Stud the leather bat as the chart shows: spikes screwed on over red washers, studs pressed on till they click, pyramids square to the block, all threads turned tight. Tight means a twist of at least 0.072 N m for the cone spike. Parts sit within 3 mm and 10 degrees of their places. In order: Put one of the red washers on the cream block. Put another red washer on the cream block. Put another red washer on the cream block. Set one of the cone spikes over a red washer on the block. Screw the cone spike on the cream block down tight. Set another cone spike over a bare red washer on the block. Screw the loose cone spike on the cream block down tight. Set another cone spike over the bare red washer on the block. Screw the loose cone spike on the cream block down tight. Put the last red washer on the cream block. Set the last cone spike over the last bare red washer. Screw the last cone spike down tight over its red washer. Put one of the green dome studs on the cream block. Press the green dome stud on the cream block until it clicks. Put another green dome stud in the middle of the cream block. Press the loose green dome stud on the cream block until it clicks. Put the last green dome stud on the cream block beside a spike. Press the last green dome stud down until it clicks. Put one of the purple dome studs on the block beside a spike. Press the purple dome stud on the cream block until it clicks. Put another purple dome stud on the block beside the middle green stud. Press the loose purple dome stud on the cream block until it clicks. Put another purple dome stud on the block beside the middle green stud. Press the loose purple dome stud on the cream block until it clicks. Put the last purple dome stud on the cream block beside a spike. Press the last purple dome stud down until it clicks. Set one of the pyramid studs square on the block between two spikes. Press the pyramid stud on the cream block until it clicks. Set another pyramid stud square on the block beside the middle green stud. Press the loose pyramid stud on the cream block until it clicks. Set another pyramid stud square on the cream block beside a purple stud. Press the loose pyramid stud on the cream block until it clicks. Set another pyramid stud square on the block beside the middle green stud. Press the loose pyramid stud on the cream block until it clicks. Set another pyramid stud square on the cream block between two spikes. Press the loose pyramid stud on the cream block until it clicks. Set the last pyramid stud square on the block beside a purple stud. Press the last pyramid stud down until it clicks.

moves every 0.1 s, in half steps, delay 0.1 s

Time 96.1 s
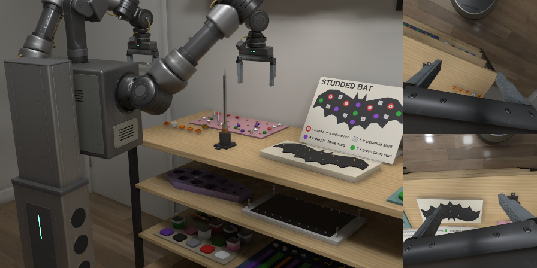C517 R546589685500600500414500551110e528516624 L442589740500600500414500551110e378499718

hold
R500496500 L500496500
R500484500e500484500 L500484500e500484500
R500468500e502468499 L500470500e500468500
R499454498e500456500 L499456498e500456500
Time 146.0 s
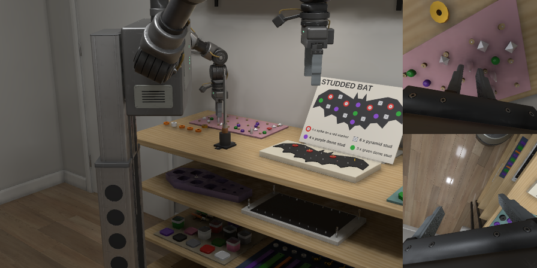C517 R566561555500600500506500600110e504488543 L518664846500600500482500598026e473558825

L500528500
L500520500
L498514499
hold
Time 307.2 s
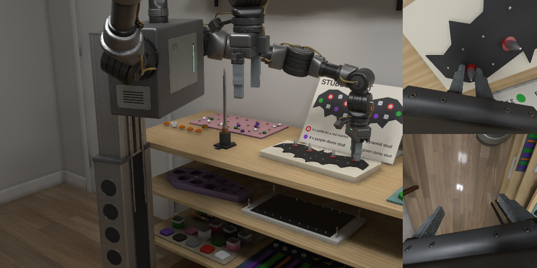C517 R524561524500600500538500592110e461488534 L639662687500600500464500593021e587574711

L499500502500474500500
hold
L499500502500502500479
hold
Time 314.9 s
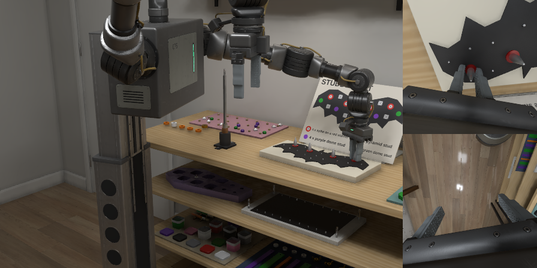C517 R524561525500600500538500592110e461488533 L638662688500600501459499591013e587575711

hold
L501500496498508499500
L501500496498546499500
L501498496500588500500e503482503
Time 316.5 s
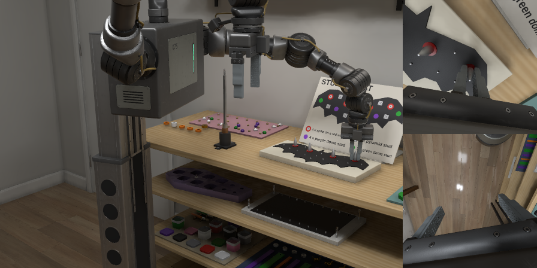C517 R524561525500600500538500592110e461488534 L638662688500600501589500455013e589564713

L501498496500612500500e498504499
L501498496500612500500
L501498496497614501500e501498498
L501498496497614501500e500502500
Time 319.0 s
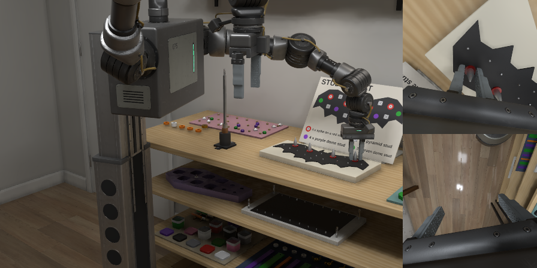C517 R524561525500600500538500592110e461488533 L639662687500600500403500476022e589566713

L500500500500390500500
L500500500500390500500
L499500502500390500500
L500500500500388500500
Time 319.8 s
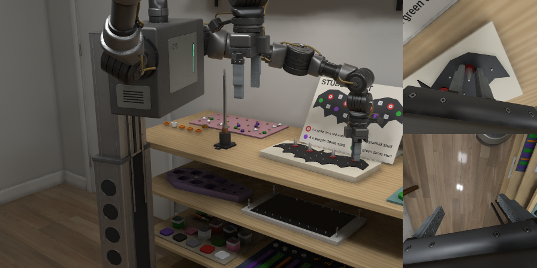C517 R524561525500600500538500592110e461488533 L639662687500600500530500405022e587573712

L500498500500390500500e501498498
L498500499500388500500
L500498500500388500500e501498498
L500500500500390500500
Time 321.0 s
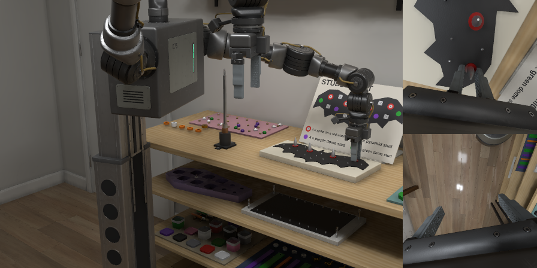C517 R524561524500600500538500592110e461488533 L639662687500600500538500593022e587573712

L500500500500388500500
L500500500500390500500e497496501
L497500501500394500500
L499498502500432500500
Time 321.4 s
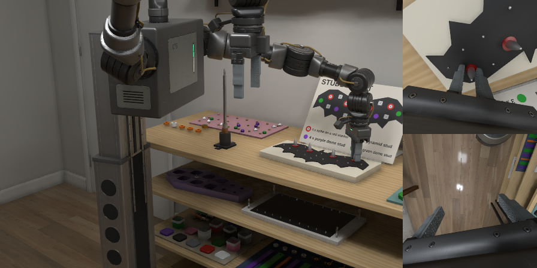C517 R524561524500600500538500592110e461488534 L639662687500600501463499593022e587573711

hold
hold
L500500500500500500478
hold
hold
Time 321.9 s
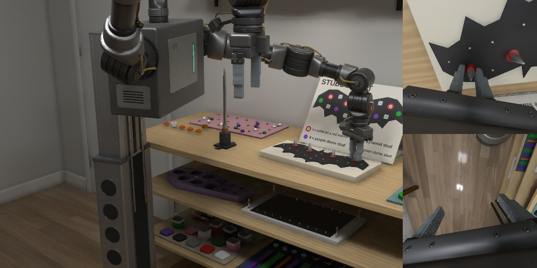C517 R524561524500600500538500592110e461488534 L639662687500600500459500591022e587573711

hold
hold
hold
L501500496498508499500
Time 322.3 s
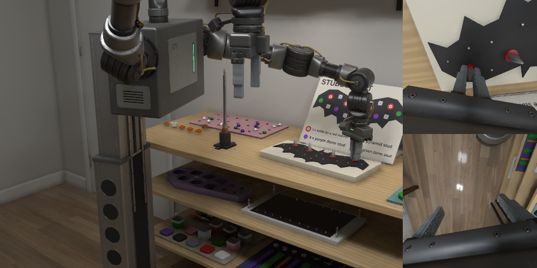C517 R524561525500600500538500592110e461488534 L638662688500600501460499592013e587573711

L501500496498546499500
L501500496498588499500
L501500496500608500500
L501500496500612500500
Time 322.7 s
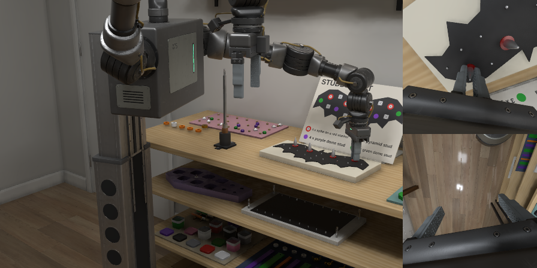C517 R523561525500600500538500592110e461488533 L638662688500600501520499598013e588572712

L501500496500612500500
L501500496500612500500
L501500498500612500500e505476504
L501500498498614499500
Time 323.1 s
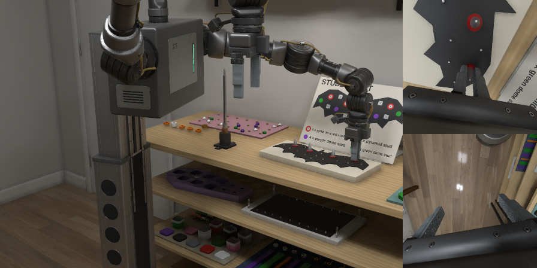C517 R523561525500600500538500592110e461488533 L638662688500600501586500552013e588568712

L501500498500612500500
L501500498500610500500
L501500498500612500500
L501500498500612500500e503494497
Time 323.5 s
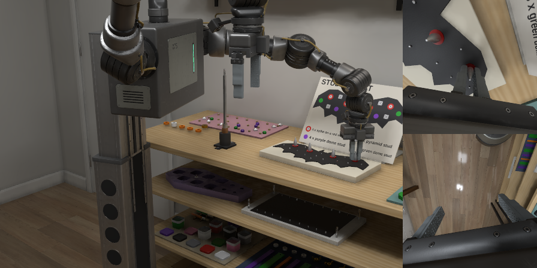C517 R523561525500600500538500592110e461488533 L638662687500600500596500473013e589564713

L503500499500610500500
L503500497500612500500e499502497
L503500497500610500500e496506499
L503500497500610500500
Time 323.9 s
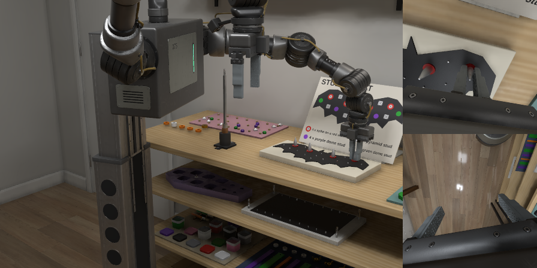C517 R523561525500600500538500592110e461488534 L638662688500600501546501411013e589564712

L503500497498610499500e501500503
L503500497498612499500e501506503
L503500497500610500500e498504499
L503500497500610500500
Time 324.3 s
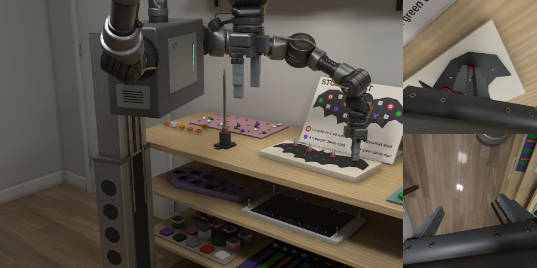C517 R523561525500600500538500592110e461488533 L638662688500600501467501406013e589564712

L503500497498612499500e501498503
L503500497498612499500e501504503
L503500497498610499500e501502503
L501500496498610499500e502500501
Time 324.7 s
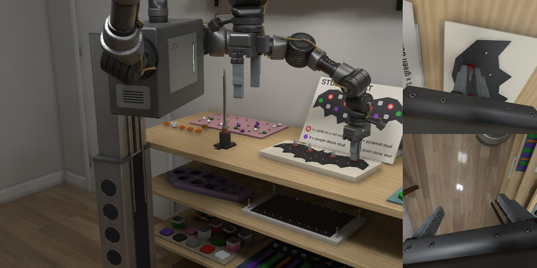C517 R523561525500600500538500592110e461488533 L638662688500600501413500450013e589564713

L501500496500612500500e501502498
L501500496500612500500e501502498
L501500496500612500500
L501500496497604501510
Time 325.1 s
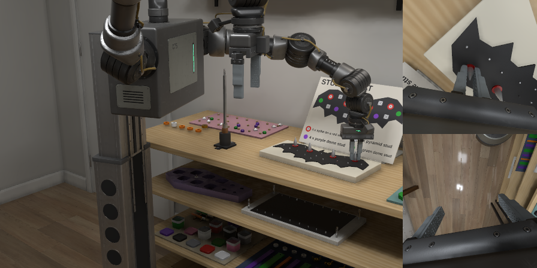C517 R523561525500600500538500592110e461488533 L638662688500600501408500539013e589563712

L501500496497566501508
L501500496500524500500
L500500500
hold
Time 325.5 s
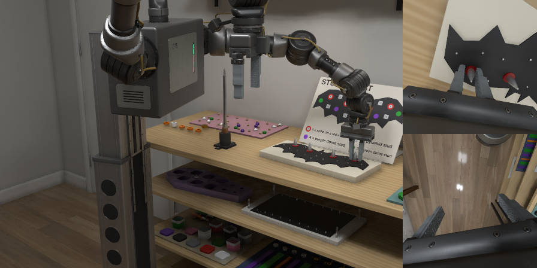C517 R524561524500600500538500592110e461488533 L639662687500600500417500556021e589562712

hold
hold
hold
hold
L500500500500454500500
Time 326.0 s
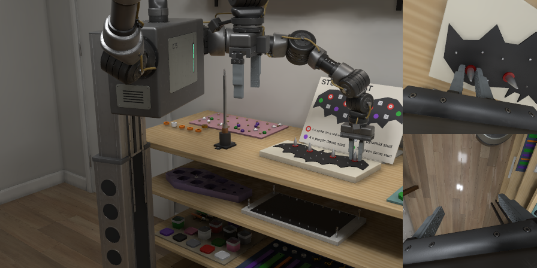C517 R524561524500600500538500592110e461488533 L639662687500600500417500556021e589562712

L500498500500410500500
L500500500500390500500
L500500500500390500500
L500500500500388500500
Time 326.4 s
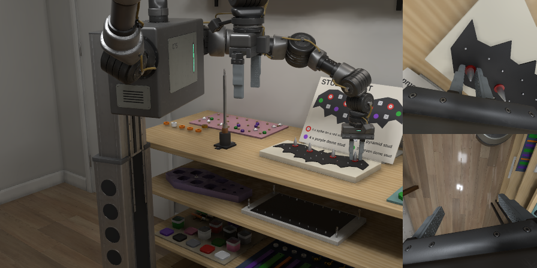C517 R524561525500600500538500592110e461488533 L639662687500600500400500497021e589566712

L500500500500390500500
L500500500500390500500
L499500502500390500500
L499500502500390500500
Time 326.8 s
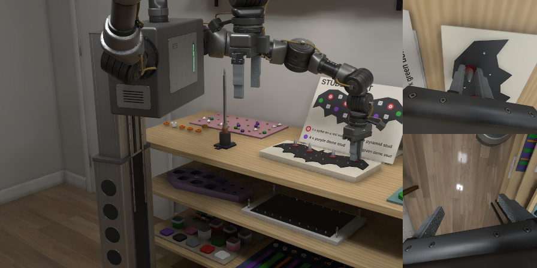C517 R524561524500600500538500592110e461488533 L639662687500600500434500425021e588570712

L499500502500388500500
L500500500502388501500
L500500500502390501500e498504495
L499500497500390500500
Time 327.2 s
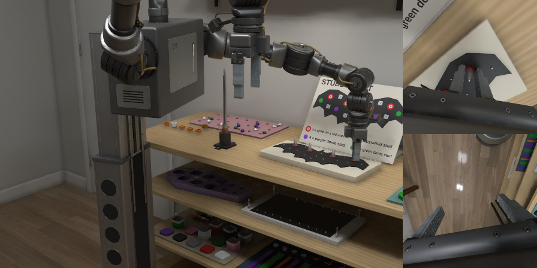C517 R524561525500600500538500592110e461488534 L639663687500600500520500402021e587573711

L500498500500388500500e499498504
L499500502500388500500
L500500500500390500500e500498500
L498500499500390500500
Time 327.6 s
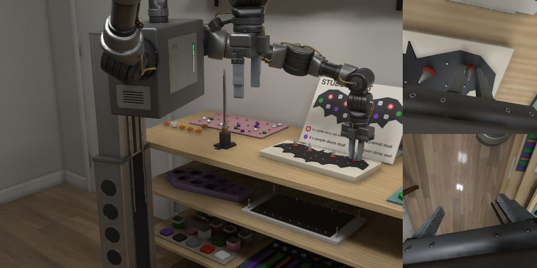C517 R524561525500600500538500592110e461488534 L639663687500600500585500447021e587573712

L501498498500388500500e500498500
L500500500500388500500
L500498500500390500500e501498498
L497500501500388500500e502498501
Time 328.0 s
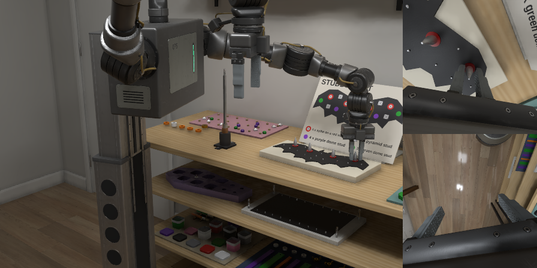C517 R524561524500600500538500592110e461488533 L639662687500600500597500525021e587573712

L499500502500388500500e503500499
L500500500500390500500e501500498
L498500499500388500500
L500498500500388500500e500498500
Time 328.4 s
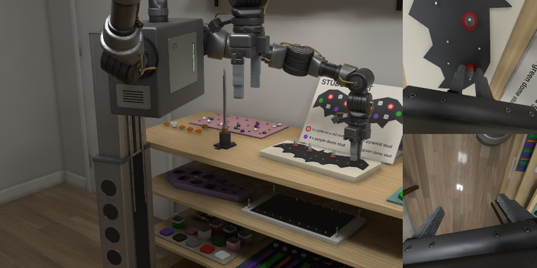C517 R524561524500600500538500592110e461488533 L639662687500600500548500588021e587573712

L499500502500388500500
L500500500500388500500e501498498
L498502499500394500500
L500500500500434500500
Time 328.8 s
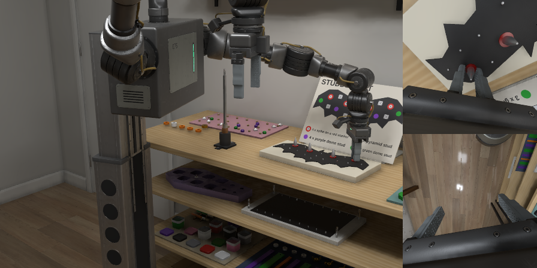C517 R524561525500600500538500592110e461488533 L639662687500600500470500595021e587573711

L500500500500474500500
hold
L498500499500500500479
hold
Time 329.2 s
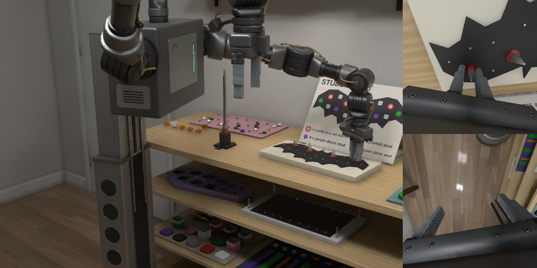C517 R524561524500600500538500592110e461488534 L639662687500600501459500591021e587574711

hold
L501498498498502499500
L501498496498508499500
L501498496500546500500
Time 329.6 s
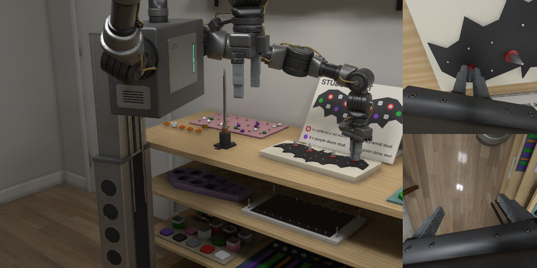C517 R524561525500600500538500592110e461488533 L638662688500600500461500592013e587574712

L501498496500588500500
L503498497498608499500
L501498496498612499500
L501498496500612500500
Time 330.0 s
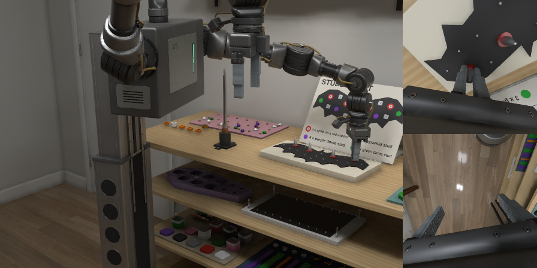C517 R523561525500600500538500592110e461488533 L638662688500600500520500598013e588572713

L501498496500614500500e504476500
L501498496500614500500
L501498496500612500500
L501498496500612500500
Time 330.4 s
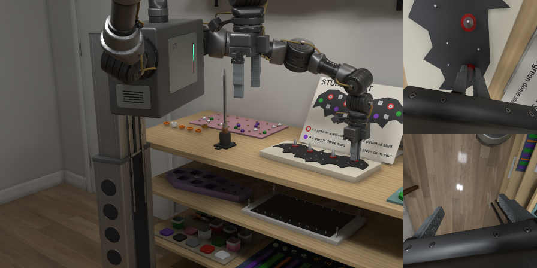C517 R523561525500600500538500592110e461488533 L638662688500600500585500552013e588567713

L501498496500612500500
L501498496498612499500
L501498496498614499500e501492503
L501498496500612500500
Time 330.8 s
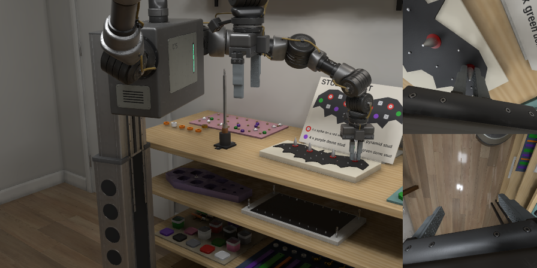C517 R523561525500600500538500592110e461488533 L638662688500600500593500463013e589564713

L501498496500612500500e501500498
L501498496500612500500e500504500
L501498496498612499500
L501498496497612501500e501498498
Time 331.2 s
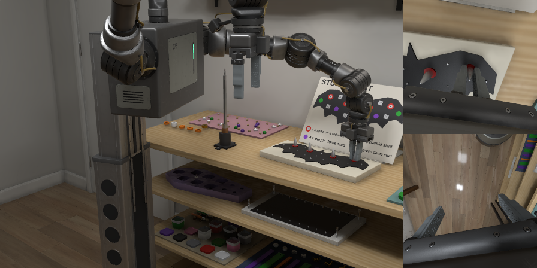C517 R524561525500600500538500592110e461488534 L638662688500600500537500407013e589564713

L501498496500612500500e499504497
L501498496500612500500
L501498496498614499500e501498503
L501498496498612499500e500504504
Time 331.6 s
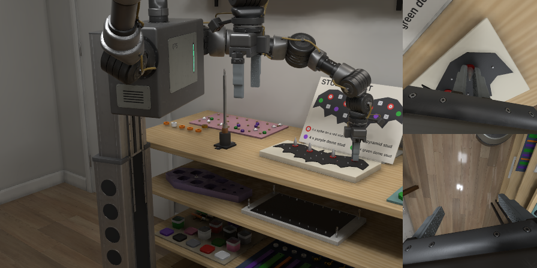C517 R524561525500600500538500592110e461488533 L638662688500600501468501405013e589564712

L501498498498612499500e500504504
L501498498500614500500
L501498498500614500500e501498498
L500498500500612500500e501502503
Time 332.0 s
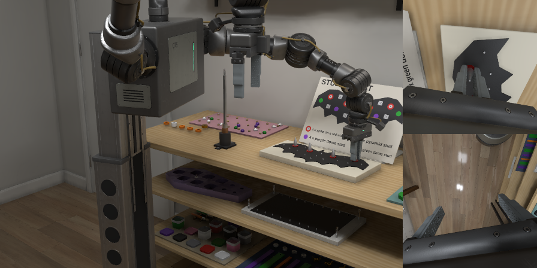C517 R523561524500600500538500592110e461488533 L639662687500600500405500468014e589564712

L500498500500612500500e500502504
L501498503500614500500
L504498501500604500510
L504498501500568500508
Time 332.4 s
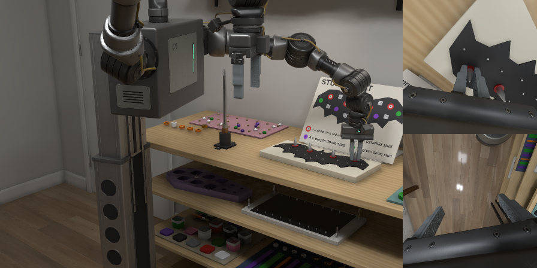C517 R523561525500600500538500592110e461488533 L638662687500600500408500538013e589563712

hold
hold
hold
hold
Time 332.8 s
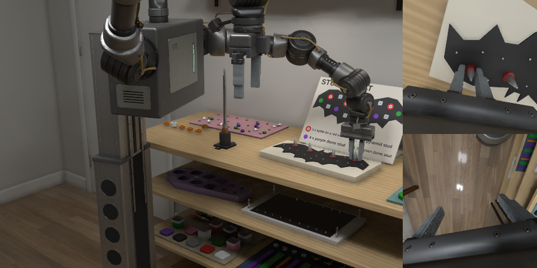C517 R524561524500600500538500592110e461488533 L639662687500600500417500556021e589562712

hold
hold
L500486500
L499470502
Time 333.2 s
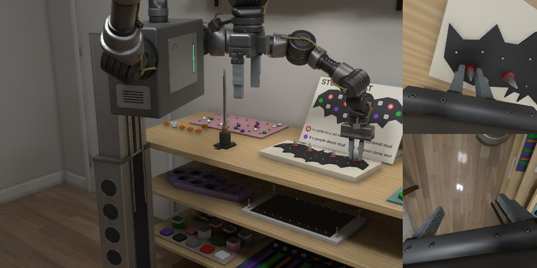C517 R524561524500600500538500592110e461488533 L639661687500600500417500556021e589561712

L494446510500498500500
L482432523500492500500
L465444551500480500500
L448470578500470500500
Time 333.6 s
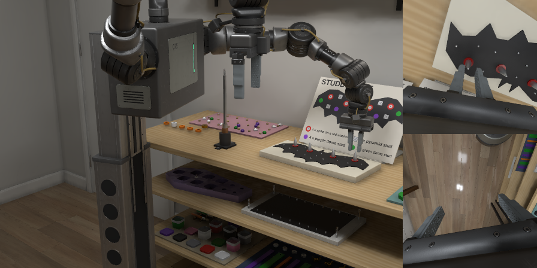C517 R523561524500600500538500592110e461488533 L635650692500600500413500550021e589550724

L442488593500466500500
L439496596499464502503
L437500594499464502500
L438500592500464500500
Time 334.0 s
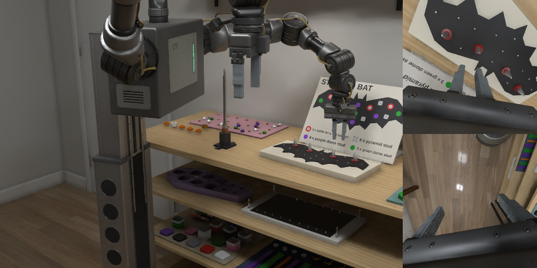C517 R524561525500600500538500592110e461488533 L622648712500600500403500526024e584547750

L437500594500464500500
L437500595499464502500
L439500596499464502500
L439500594499464502500
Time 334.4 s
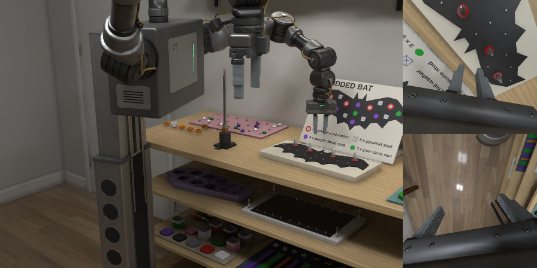C517 R524561525500600500538500592110e461488533 L609648732501600500400501499024e574548772

L437502594502464501500e432518591
L437500594502464501500e423524586
L437500595502464501500e418518582
L437500594499464502503
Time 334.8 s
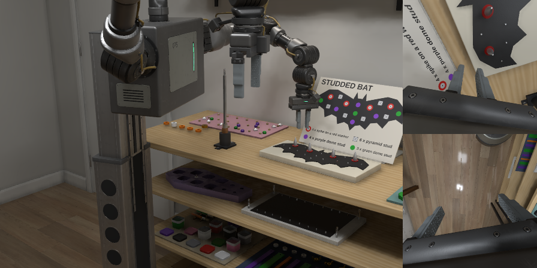C517 R523561524500600500538500592110e461488534 L596648752500600500404500473024e557552791

L437500594500464500500
L437500594500464500500
L437500595500464500500
L437500594499464502500
